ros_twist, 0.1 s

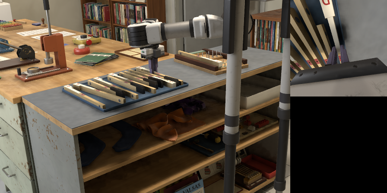R 753 -4 31, 0 0 -100, 0 -100 0, 12. Camera -723 1136 573, 76 -56 -34, -61 -79 -5

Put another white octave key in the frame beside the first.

twist: {linear: {x: 0.000, y: -0.001, z: 0.096}, angular: {x: 0.00, y: 0.00, z: 0.00}}
gripper: {position: 0.000}
